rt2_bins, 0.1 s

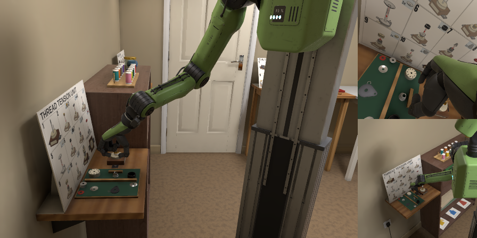R 380 -416 74, -1 6 -100, 56 -82 -5, 15, tips 17 25 106, 17 67 106, 6 44 73, -10 40 65. Base. Camera 848 272 516, -71 -61 -34, -66 75 4

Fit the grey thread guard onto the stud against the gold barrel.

0 134 135 125 129 128 140 204 128 128 128 128 128 128 128 128 128 128 128 128 128 128 128
